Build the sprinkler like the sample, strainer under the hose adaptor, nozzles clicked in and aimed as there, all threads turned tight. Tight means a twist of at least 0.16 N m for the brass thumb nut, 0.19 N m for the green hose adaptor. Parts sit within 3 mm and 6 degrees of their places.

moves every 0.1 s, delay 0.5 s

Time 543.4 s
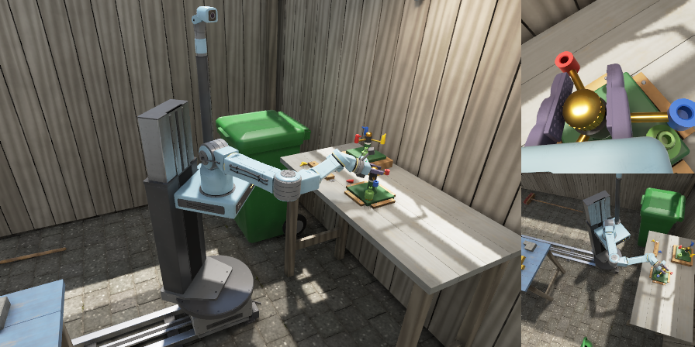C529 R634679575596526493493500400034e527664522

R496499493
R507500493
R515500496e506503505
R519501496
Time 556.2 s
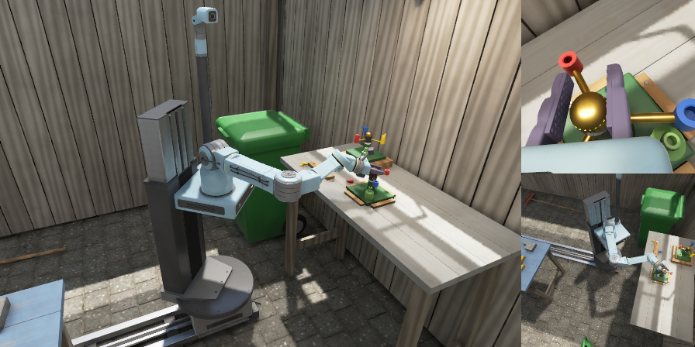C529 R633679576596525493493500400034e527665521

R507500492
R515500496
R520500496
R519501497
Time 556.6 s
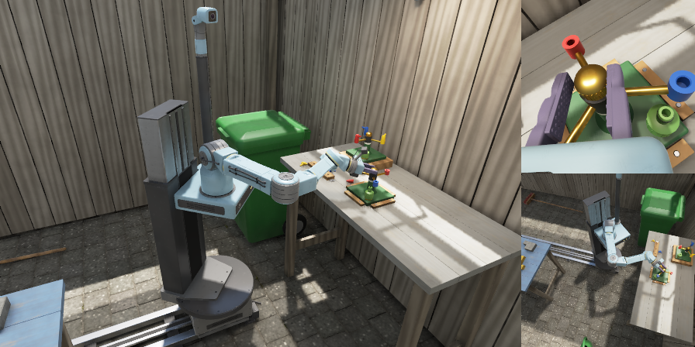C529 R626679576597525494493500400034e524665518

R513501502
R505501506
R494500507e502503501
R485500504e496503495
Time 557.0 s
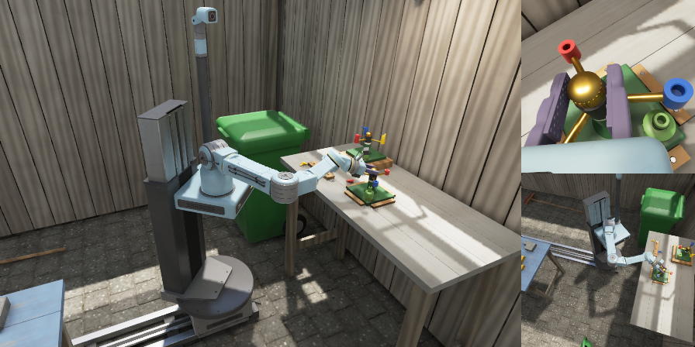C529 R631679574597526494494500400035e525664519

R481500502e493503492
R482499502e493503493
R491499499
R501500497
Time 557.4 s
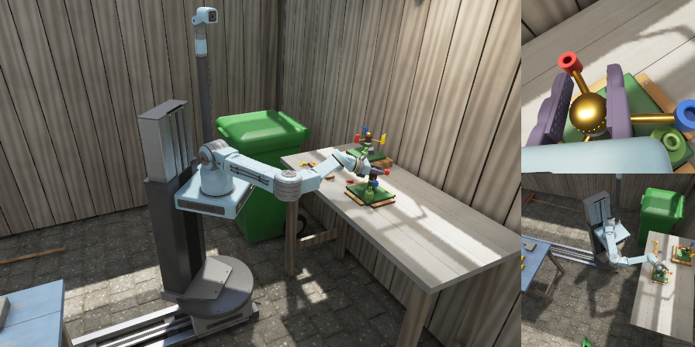C529 R633679576596525493493500400034e527664521

R504501497
hold
hold
hold
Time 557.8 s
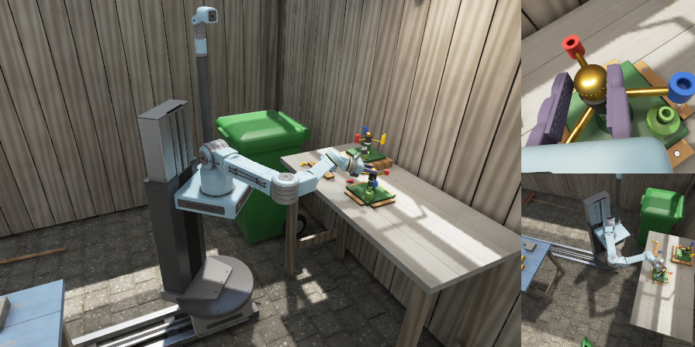C529 R627679576597525494493500400034e524665518

R498500500501500507500
R497501500501500513500
R498500501501500515500
R500501500501500516500
R500501500501500516500e504472509
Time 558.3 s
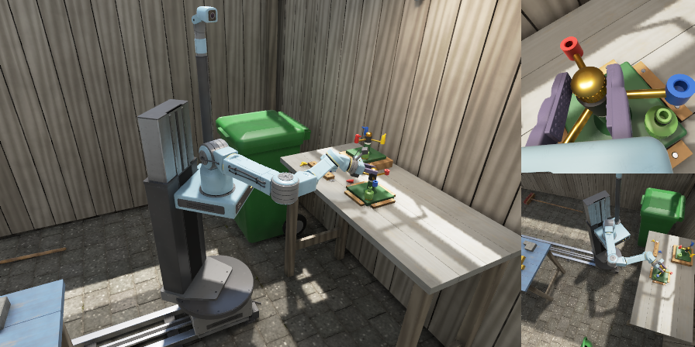C529 R628679575596525494493500400034e524665518

R500501500501500515500
R500500502501500510500
R500499503
hold
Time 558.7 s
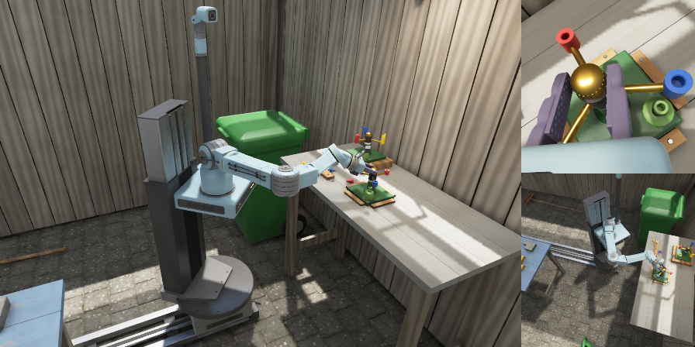C529 R627679576590543494493500400034e525652520

hold
R500500500500500500466
hold
hold
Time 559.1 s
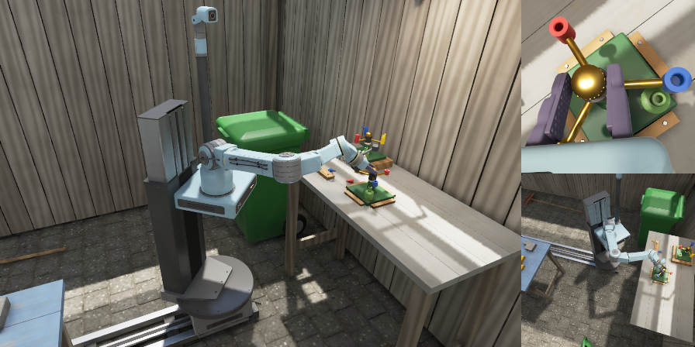C529 R627679576581558495493500400034e526645523

hold
hold
hold
hold
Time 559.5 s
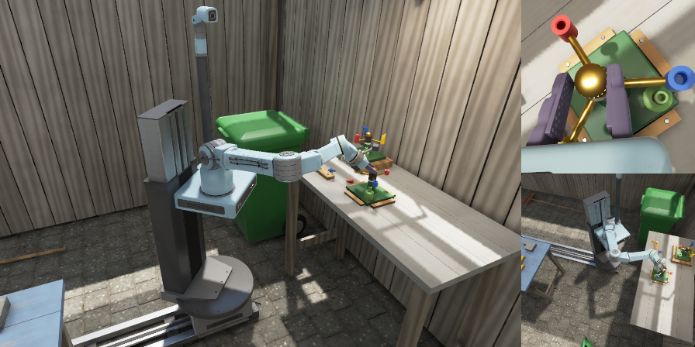C529 R627679576581558495493500400028e526645523

hold
R499500499500508500500
R498500499499516500500e510493514
R498500499499520500500
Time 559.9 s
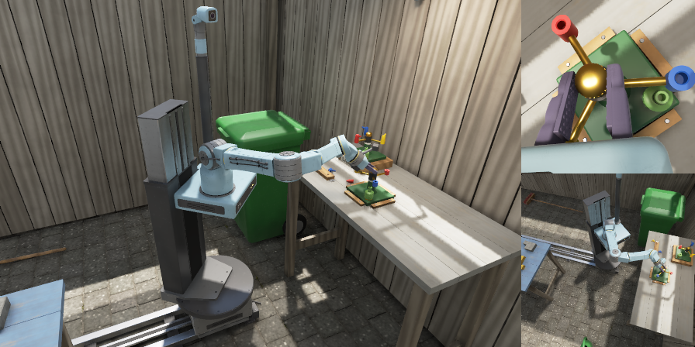C529 R627679576581558495493500400027e527645523

R498500499499520500500
R498501499499520500500
R498501500500521500500e515490525
R498501500500521500500
R498501500500521500500
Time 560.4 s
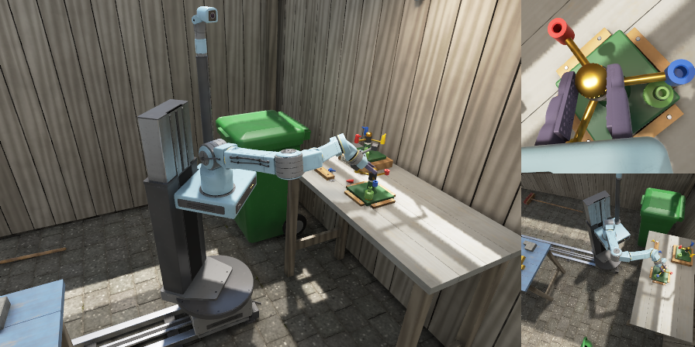C529 R627679576580558483479501402027e530643528

R497501500500521500500
R497501501500519501500e512493527
R498500501500512500500
R499500500500506500500
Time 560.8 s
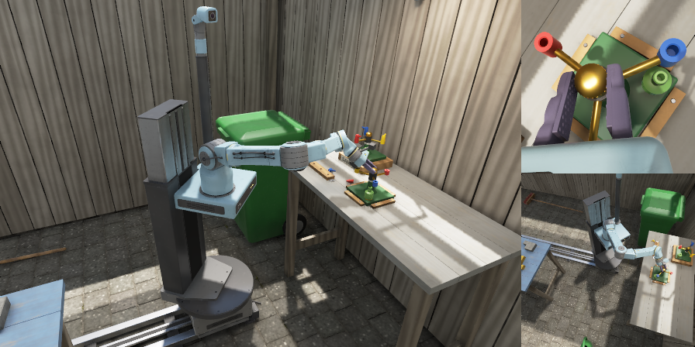C529 R626679576572558461453500412028e535638538

hold
hold
R500500500500502500510
hold
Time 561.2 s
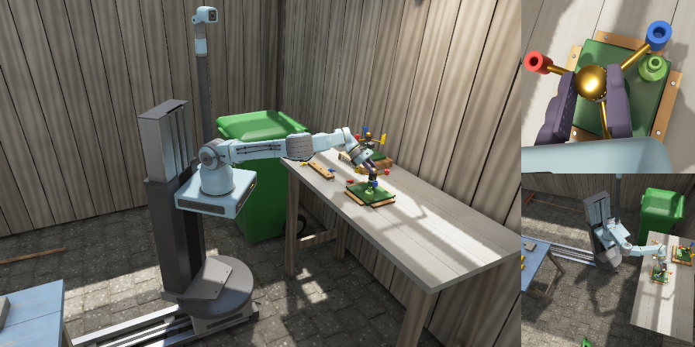C529 R625679576559558444431500428028e540635547

hold
hold
R499500500
R499499500
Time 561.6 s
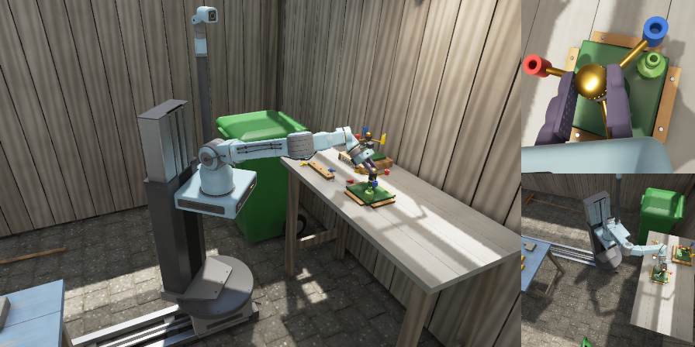C529 R625679576558558443430500429028e540635548

R497496501
R495490503
R494485505
R494482506e497489502
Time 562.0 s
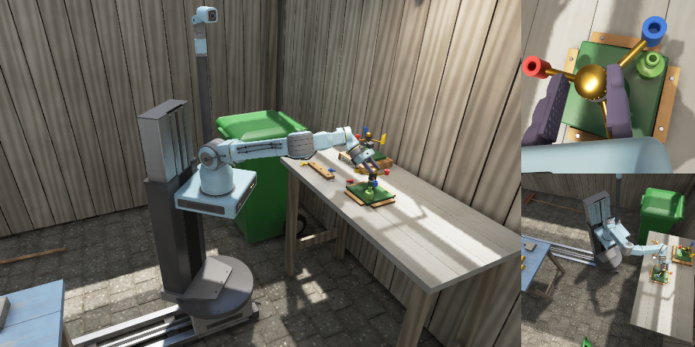C529 R625679576558558442429500430038e540634548

R495485506
hold
hold
R500500500
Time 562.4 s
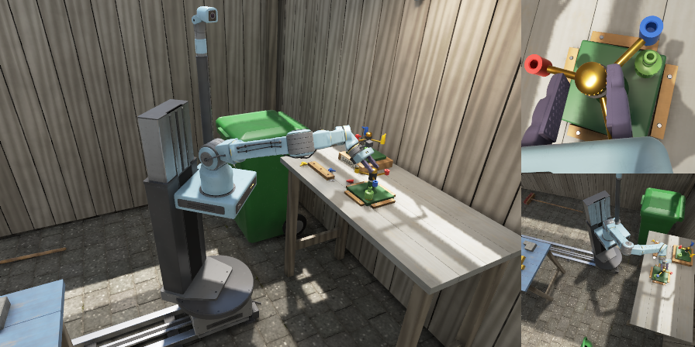C529 R623676577558557442429500430038e539631549

hold
R493502504500497503503
R482507510501492508500
R475509516502488511504e492498487
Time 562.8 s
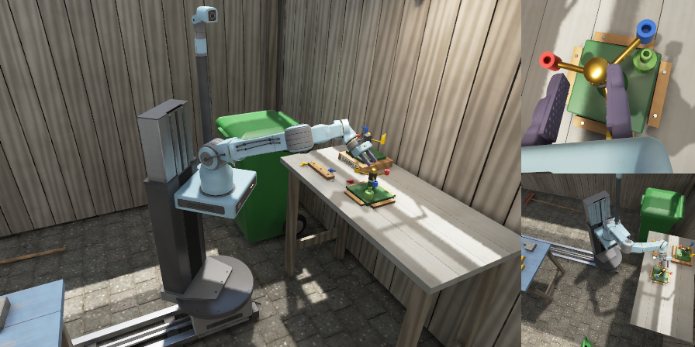C529 R621672579558558442429500430038e538629549

R473511519503486512500e493501486
R474512521503486511500e495503488
R475511523503485511500e497504491
R476512524502485510504e498506493
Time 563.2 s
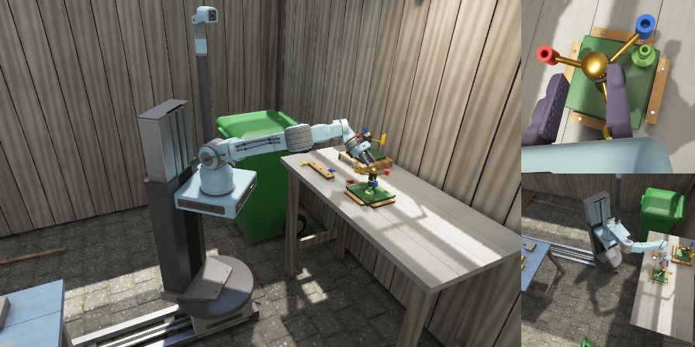C529 R618673581557561445433497426041e537627548

R478513524502486509500e500507495
R480513526503485509500e502510496
R482513527503485509500e504513497
R483514528503484509500e505515499
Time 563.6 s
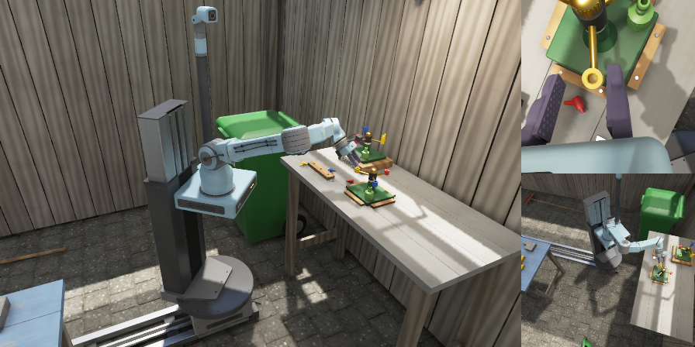C529 R607678590556572460452490413042e535628543

R485514529503484508500e507518501
R488514530504484507500e508521502
R491515531504484506500e510523506
R494516531504484505500e511527508
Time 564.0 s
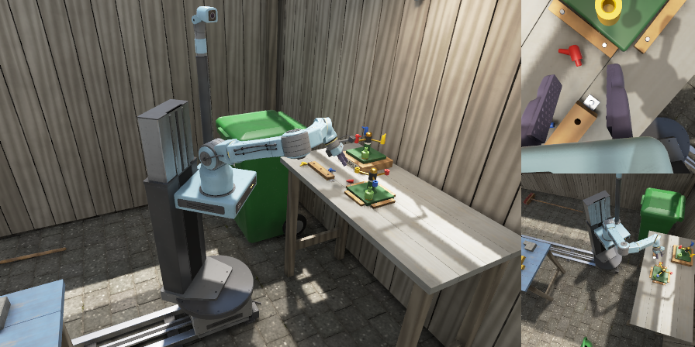C529 R598683601553581476474488404046e535632541

R497517531504483505500e511530508
R502517530504483505500e511531510
R507518529504483504500e511533513
R507514522504487503500e508527511
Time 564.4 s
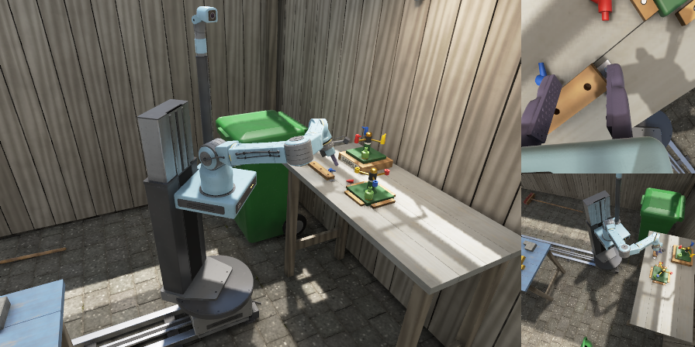C529 R592690614548587492499492400046e539641542

R504507510502494501500e503513504
Re501503502
hold
hold
